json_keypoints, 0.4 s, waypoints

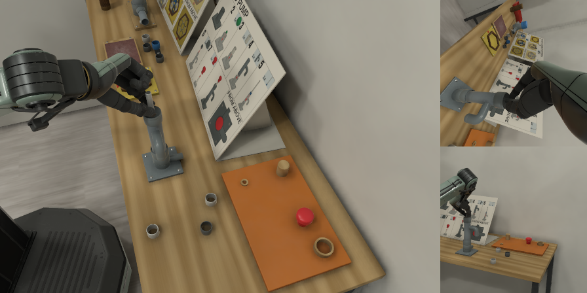R 494 105 214, 64 10 -77, -16 99 0, 0, tips 20 42 149, 22 69 150, 8 53 88, -13 49 78. Base. Camera 668 -426 745, -2 63 -78, 100 4 0
{"arm": {"points": [418.0, 93.0, 305.4, 495.9, 95.2, 213.5, 492.8, 114.9, 213.6], "thumb": [19.7, 42.2, 148.7], "index": [21.7, 68.5, 150.3], "middle": [8.3, 52.6, 88.0], "ring": [-13.3, 48.7, 78.1]}, "base": [0.0, 0.0, 0.000]}

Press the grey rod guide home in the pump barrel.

{"arm": {"points": [417.8, 93.1, 295.9, 495.7, 95.0, 204.0, 492.5, 115.3, 204.1], "thumb": [20.6, 54.7, 144.5], "index": [23.8, 55.4, 146.1], "middle": [8.4, 52.3, 81.5], "ring": [-13.3, 48.7, 73.6]}}
